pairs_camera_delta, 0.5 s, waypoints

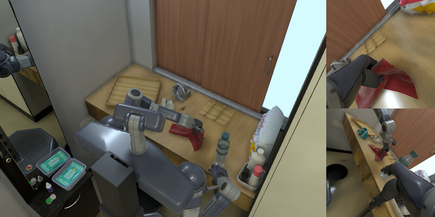R 250 364 1460, -2 53 85, -12 -84 53, 96, tips 15 -12 123, 21 105 125, 4 106 125, -13 107 122, -28 104 102. L 203 154 1783, 1 70 71, -64 55 -53, 0, tips 16 -44 121, 21 -58 124, 4 -59 124, -13 -64 121, -28 -59 109. Base. Camera 2235, -1 -70 -72

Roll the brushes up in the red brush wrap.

R: position x=+0 y=+0 z=+0 thumb thumb_x=+0 thumb_y=+0 thumb_z=+0 index index_x=+0 index_y=+1 index_z=+0 middle middle_x=+0 middle_y=+0 middle_z=+0 ring ring_x=+0 ring_y=+0 ring_z=+0 little little_x=+0 little_y=+0 little_z=+0 | L: position x=+4 y=+13 z=+7 rotation rx=+0.0 ry=+0.0 rz=-0.1 thumb thumb_x=+0 thumb_y=-3 thumb_z=-1 index index_x=+0 index_y=+3 index_z=-1 middle middle_x=+0 middle_y=+1 middle_z=+0 ring ring_x=+0 ring_y=+0 ring_z=+0 little little_x=+0 little_y=+1 little_z=+0 | base forward=+0 left=+0 turn_left=+0.0
